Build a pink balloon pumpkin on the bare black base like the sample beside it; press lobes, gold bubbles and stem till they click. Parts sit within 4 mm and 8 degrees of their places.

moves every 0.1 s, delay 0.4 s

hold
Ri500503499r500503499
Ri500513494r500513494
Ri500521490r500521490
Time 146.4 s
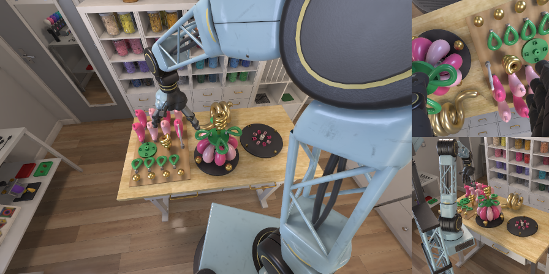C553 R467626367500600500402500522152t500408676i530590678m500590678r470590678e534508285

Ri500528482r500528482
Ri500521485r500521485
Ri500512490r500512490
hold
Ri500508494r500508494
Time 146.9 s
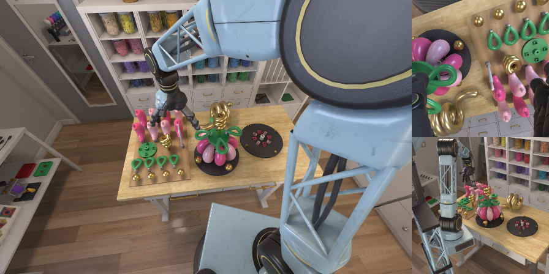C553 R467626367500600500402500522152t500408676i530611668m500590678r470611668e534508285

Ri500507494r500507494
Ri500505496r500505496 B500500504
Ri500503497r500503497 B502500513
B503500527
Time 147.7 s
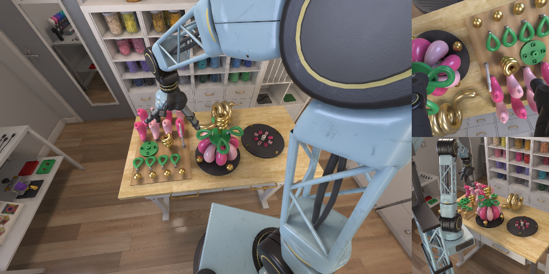C553 R467626367500600500402500522152t500407676i530623659m500590678r470623659e534508285

B509501572
B509501574
Ri500503497r500503497 B508501571
B507501565
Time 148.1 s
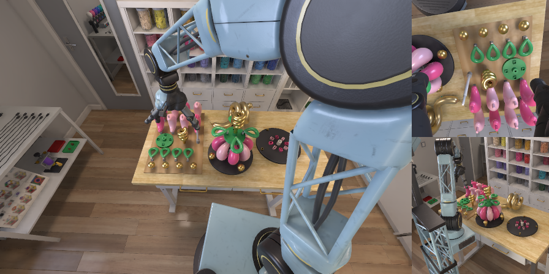C553 R467626366500600500402500522152t500407676i530622659m500590678r470622659e535508285

Ri500503497r500503497 B507500558
B506500548
B504500537
R502500500i500503497r500503497 B502500523
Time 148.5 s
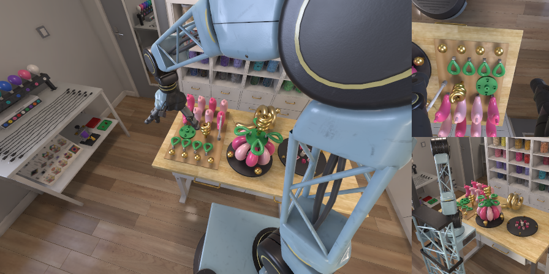C553 R467626366500600500402500522152t500407676i530622660m500590678r470621660e535508286

R502499500 B501500510
hold
R502500501i500503497r500503497
hold
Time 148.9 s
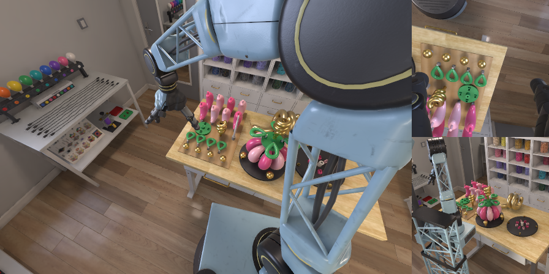C553 R467626366500600500402500522152t500407676i530621661m500590678r470621661e534508285

R500500500i500503497r500503497
Ri500503497r500503497
Ri500503497r500503497
Ri500507494r500503497
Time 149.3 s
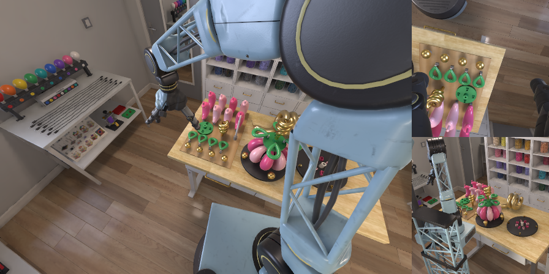C553 R467626367500600500402500522152t500407676i530619662m500590678r470619662e534508285

Rr500503497
Ri500507494r500504496
Rr500509493
R500498500t500504500m500496500
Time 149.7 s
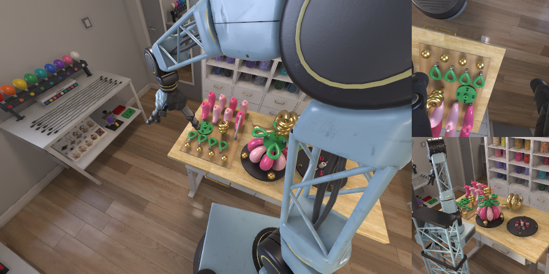C553 R467626367500600500402500522152t500407676i530617663m500590678r470617664e534508285

R500496500t500507500m500493500
R501492500501502500500t500510500m500490500
R501489500502505500500t500511499m500490499
R501486501504509500500t500510499m500490499
